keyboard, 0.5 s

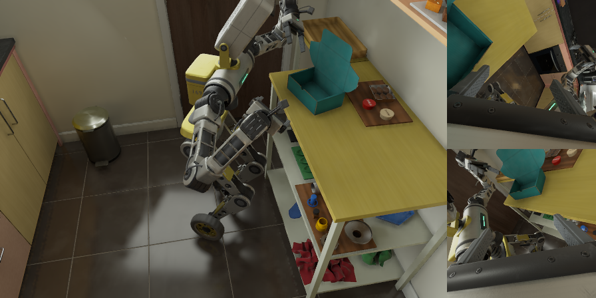R 141 752 900, 38 43 82, 72 42 -55, 110. L 285 763 1346, 9 56 -82, -61 -63 -49, 110. Base. Camera 1043, -3 72 70, 100 4 0

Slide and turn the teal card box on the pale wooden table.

R> d1 f1 w1 L> w1 B 3 0 -1.0
